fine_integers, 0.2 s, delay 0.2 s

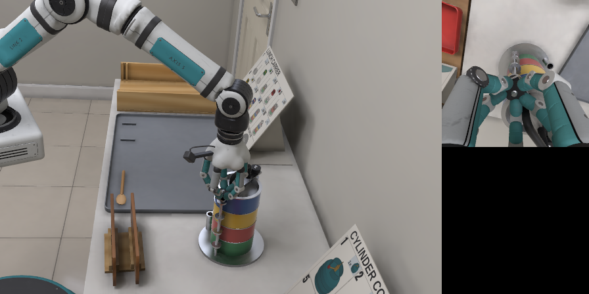R 511 -424 221, 0 0 -100, 85 53 0, 19, tips 0 -19 143, 16 -4 144, 4 16 144, -9 14 144, -16 -10 144. Base. Camera -69 -1286 997, 46 71 -53, 87 -49 9
51094,-42414,22122,-15176,-27450,-38,1894,0,-1897,14313,1640,-423,14400,408,1582,14391,-930,1435,14408,-1591,-1034,14413,0,0,0

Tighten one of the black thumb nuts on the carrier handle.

51047,-42334,22191,-17817,-25835,42,1654,0,548,12596,-1989,625,11159,-1286,-1823,11192,1258,-1676,11159,1893,742,11170,-1,3,-1
